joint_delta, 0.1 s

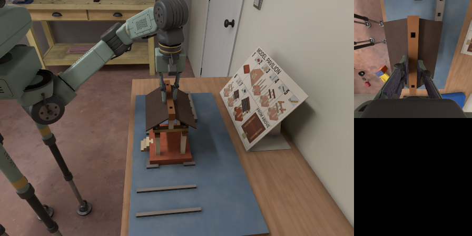R joints -41 114 62 90 63 115 28, 669 -79 262, -1 0 -100, 100 0 0, 19. Torso joints 602. Base. Camera 614 -676 670, 11 76 -65, 99 -11 3

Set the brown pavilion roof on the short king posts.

R501498502502502498499488 B500500500
